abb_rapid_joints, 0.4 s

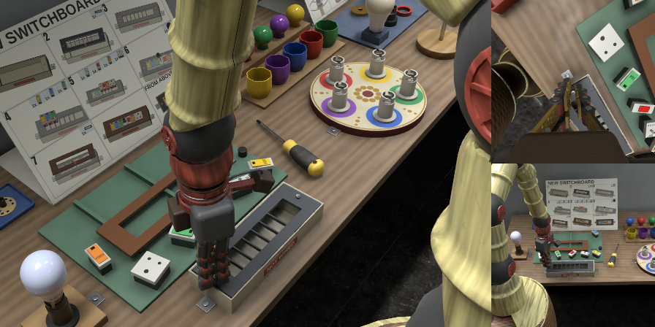R joints 12 7 46 109 1 17 -78, 421 -79 839, 0 0 -100, 91 -41 0, 7. Torso joints 248. Camera 27 243 1533, 51 -52 -68, -72 -69 -1
MoveAbsJ [11.6,7.3,46.2,109.4,0.7,16.7,-78.0], vmax, fine, tool0;
g_MoveTo 7.2;
Set_torso [248.3];

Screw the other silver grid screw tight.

MoveAbsJ [12.1,7.8,45.8,108.8,0.0,17.4,-24.7], vmax, fine, tool0;
g_MoveTo 5.5;
